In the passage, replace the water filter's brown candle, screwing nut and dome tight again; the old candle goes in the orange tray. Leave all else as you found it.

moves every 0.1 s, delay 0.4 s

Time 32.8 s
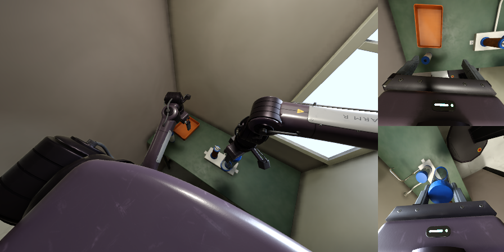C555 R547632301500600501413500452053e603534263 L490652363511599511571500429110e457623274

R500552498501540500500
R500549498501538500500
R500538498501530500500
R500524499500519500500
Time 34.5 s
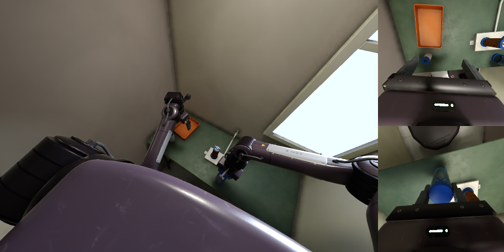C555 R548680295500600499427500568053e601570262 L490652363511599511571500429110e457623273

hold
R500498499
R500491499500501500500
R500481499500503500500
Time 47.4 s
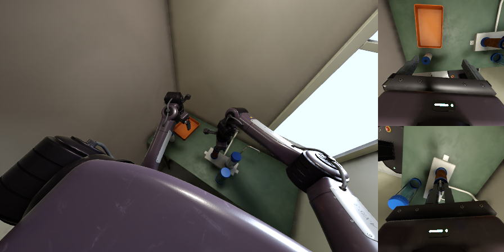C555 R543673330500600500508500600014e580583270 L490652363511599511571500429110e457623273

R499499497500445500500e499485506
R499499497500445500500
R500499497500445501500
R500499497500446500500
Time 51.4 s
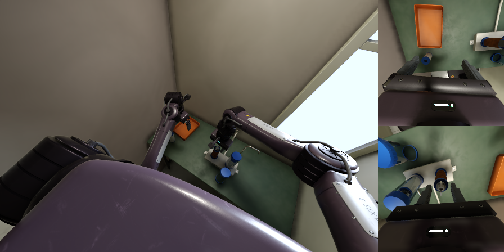C555 R543673330500600500436500577048e581577273 L490652363511599511571500429110e457623273

R500500498500555500500
R500500498500555500500
R500499499500555500500e495507498
R500499498500554500500
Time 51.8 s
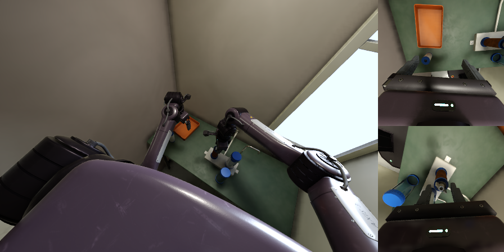C555 R543673331500600500514500599048e581583270 L490652363511599511571500429110e457623273

R500499498500554500500
R500500498500555500500
R500499499500555500500
R501499499500555500500
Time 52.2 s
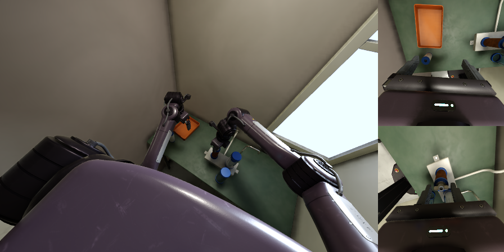C555 R543673331500600500583500555048e579587268 L490652363511599511571500429110e457623273

R500499498500554500500
R500499498500550500500
R500499499500532500500
hold
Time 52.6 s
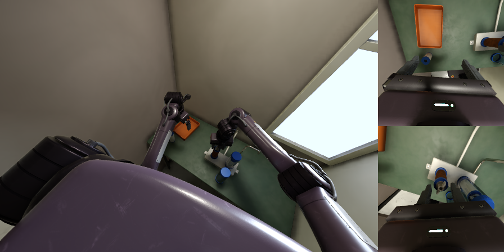C555 R543673331500600500597500475048e577592266 L490652363511599511571500429110e457623273

hold
R501499498500500500460
R501499498500500500460
R500499499501500500460
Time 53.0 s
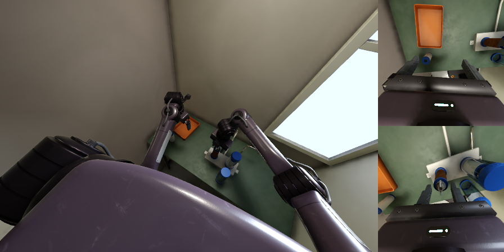C555 R543673330500600500566500425048e575595264 L490652363511599511571500429110e457623273

R500499499501500500460
R500499498500500500470
hold
hold
hold
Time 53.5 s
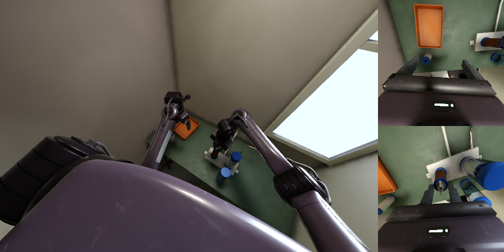C555 R543673330500600500566500425030e575595264 L490652363511599511571500429110e457623273

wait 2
R501499498500476500500
R501499498500453500500
R501499498500446500500
R500499498500446500500
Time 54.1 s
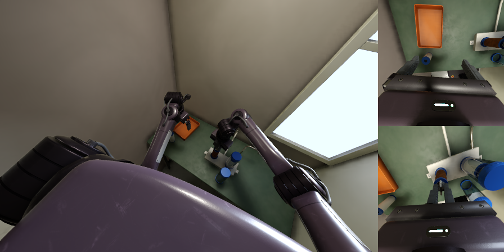C555 R543673330500600500566500425014e575595264 L490652363511599511571500429110e457622273

R500499498500445499500e504486508
R500499498500445500500
R500499498500445500500
R500499498500445499500
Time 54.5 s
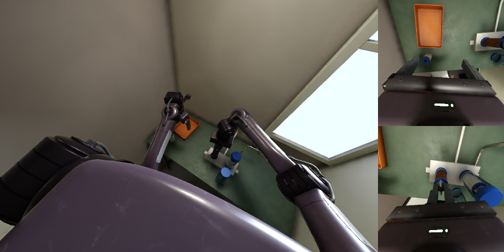C555 R543673331500600500596500471014e577593265 L490652363511599511571500429110e457623273

R500499498500445500500
R500499498500446500500
R500499498500445500500
R500499498500445500500
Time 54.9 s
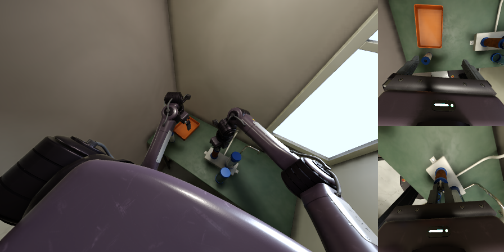C555 R543673330500600500585500552014e579588268 L490652363511599511571500429110e457623273

R500499498501445500500
R500499498500445500500
R500499498500446500500
R500499497501446500500
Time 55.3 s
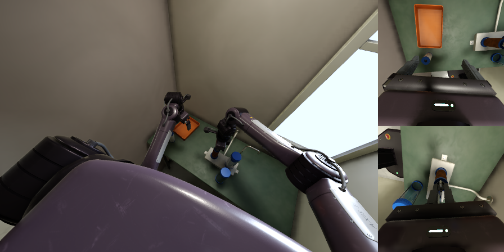C555 R543673330500600500518500598014e580583270 L490652363511599511571500429110e457623273

R500499497500445500500e499484507
R500499497500445500500
R500499497500445500500
R500499497500445500500
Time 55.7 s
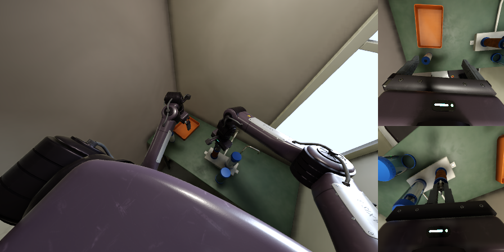C555 R543673331500600500448500585014e581578272 L490652363511599511571500429110e457623273

R500499497500445500500
R500499497500445500500
R500499497500445500500
R500499497500446500500
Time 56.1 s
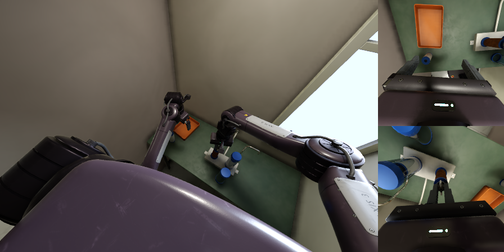C555 R543673330500600500400500508014e581572275 L490652362511599511571500429110e457623273

R500499497500445500500
R500499498500445500500
R500499498500445500500
R500499498500445500500
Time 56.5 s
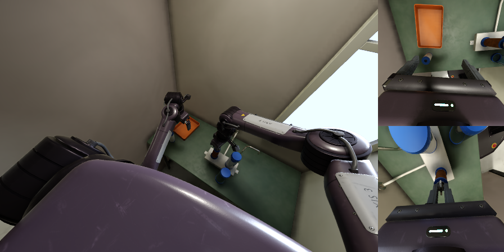C555 R543673330500600500427500431014e580565278 L490652362511599511571500429110e457623273

R500499498500446500500
R500499498500449500500
R501497498500468500500
R500495498
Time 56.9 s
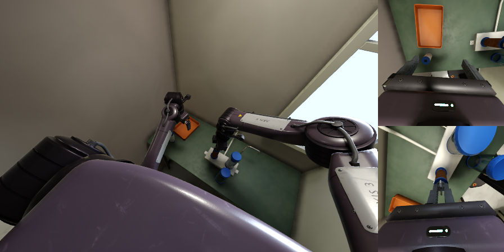C555 R543672330500600500492500400014e577558280 L490652363511599511571500429110e457623273

R500494498500499500500
hold
hold
hold
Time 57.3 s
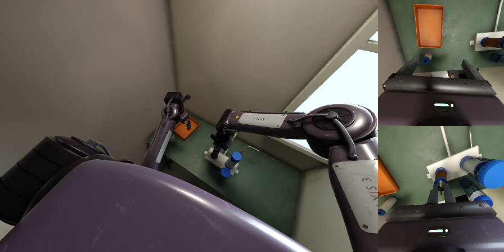C555 R543672330500600500566500425014e573552282 L490652363511599511571500429110e457623273

R500497498
R500499498500501500534
hold
hold
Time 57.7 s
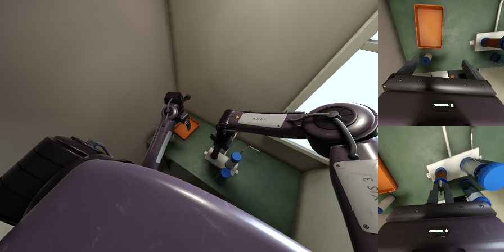C555 R543672330500600500567500426014e573551281 L490652362511599511571500429110e457623272

hold
hold
R500499499
hold
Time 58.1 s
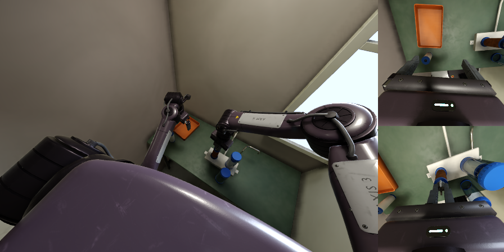C555 R543672330500600500567500426014e573552282 L490652362511599511571500429110e457623273

hold
R500499499500504500500
R500499499500523500500
R501499499500544500500
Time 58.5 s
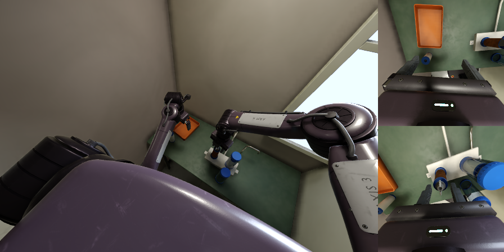C555 R543672330500600500566500425048e573552282 L490652363511599511571500429110e457623273

R501499499500553500500
R501500498500555500500
R501500498500555500500
R501499498500554500500
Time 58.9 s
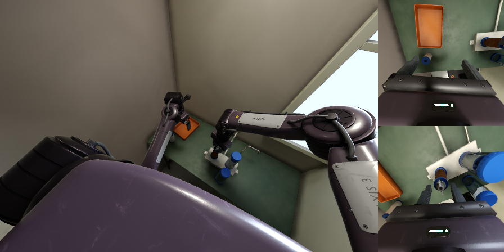C555 R543672330500600500546500411048e574553282 L490652363511599511571500429110e457623273

R500499498500554499500
R500499499500555499500
R500499499501555500500
R501499499501554500500
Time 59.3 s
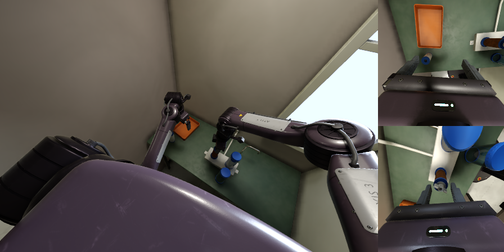C555 R543673330500600500465500406048e578561280 L490652363511599511571500429110e457623273

R500500498500554500500
R500500498500555500500
R501499498500555500500
R500499498500554500500
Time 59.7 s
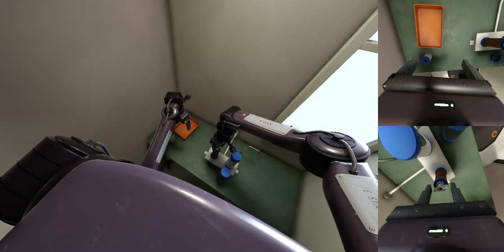C555 R543672330500600500407500463048e581568277 L490652363511599511571500429110e457623273

R500499499500554500500
R500499499500555500500
R500499498500555500500
R500500498500554500500e498509496
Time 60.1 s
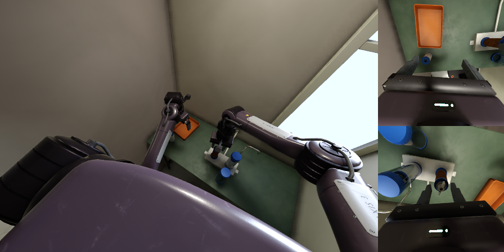C555 R543672330500600500410500545048e581574274 L490652363511599511571500429110e457623273

R501500498500554500500
R501499499500555500500
R500499498500555500500
R500499498500555499500
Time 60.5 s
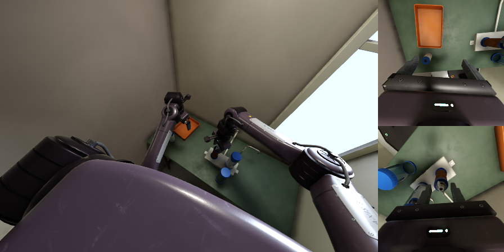C555 R543672330500600500473500596048e581580272 L490652363511599511571500429110e457623273

R500500498500555499500
R500499499500554500500
R500499499500554500500
R500499498500555500500
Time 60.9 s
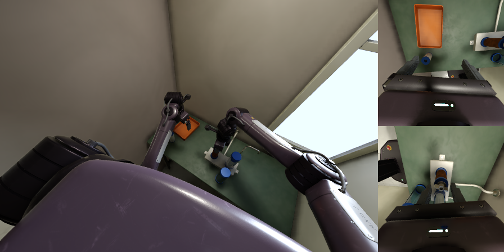C555 R543672330500600500554500584048e580585269 L490652363511599511571500429110e457623273

R500500498501555500500
R500499499501554500500
R500499498500554500500
R500499498500551500500
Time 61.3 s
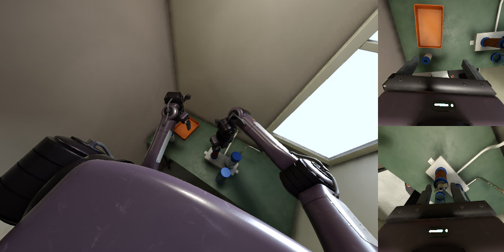C555 R543672330500600500599500517048e578590267 L490652363511599511571500429110e457623273

R500499499500532500500
hold
hold
R500499498501500500460
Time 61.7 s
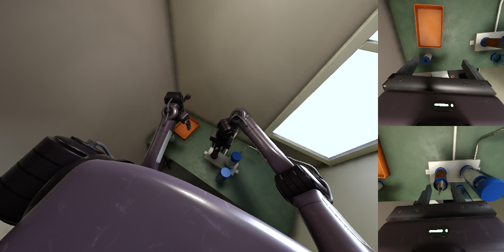C555 R543672330500600500579500439048e576594265 L490652363511599511571500429110e457623273

R500499498501500500460
R501500498500500500460
R501499499500500500460
R500499499500500500472
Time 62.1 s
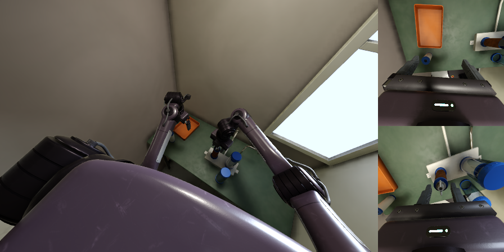C555 R543672330500600500566500425048e575595264 L490652363511599511571500429110e457623273

hold
hold
hold
hold
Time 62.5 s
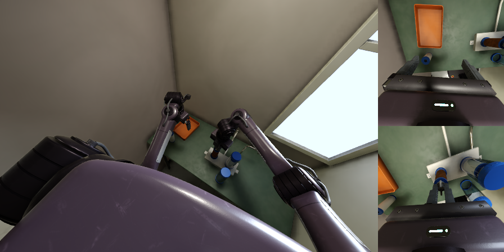C555 R543672331500600500566500425015e575596264 L490652363511599511571500429110e457623273

hold
R501499498500477500500
R501499498500453500500e506488507
R500499498500446500500
R500499498500446500500
R500499498500445500500
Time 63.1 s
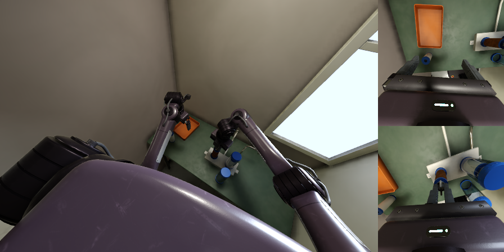C555 R543672331500600500570500428014e575596264 L490652363511599511571500429110e457623273

R500499498500445500500
R500499498500445500500
R500498498500445500500
R500498498500445500500
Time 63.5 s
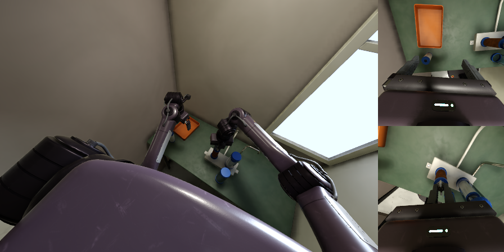C555 R543673330500600500600500502014e578591266 L490652363511599511571500429110e457623273

R500499498500446500500
R500499498500446500500
R500499498500445500500
R500499498500445500500
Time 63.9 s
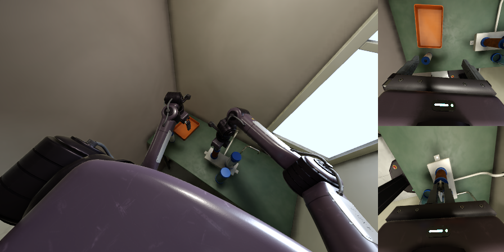C555 R543672330500600500565500576014e579587268 L490652363511599511571500429110e457623273

R500498498500445500500
R500498498500446500500e500485508
R500499498500446500500
R500499498500445500500
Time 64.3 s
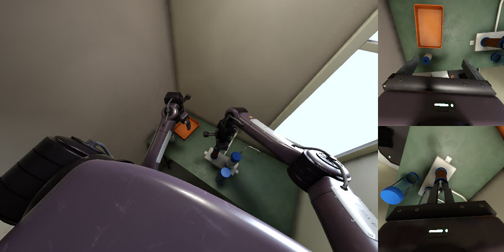C555 R543672330500600500487500599014e581582270 L490652363511599511571500429110e457623273

R500499498500445500500
R500498498500445500500
R500498498500445500500
R500499498500446500500
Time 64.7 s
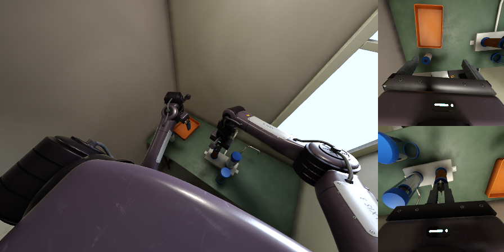C555 R543672330500600500418500557014e581576273 L490652362511599511571500429110e457623273

R500499498500446501500
R500499498500445501500
R500499498500445500500
R500499498500445499500
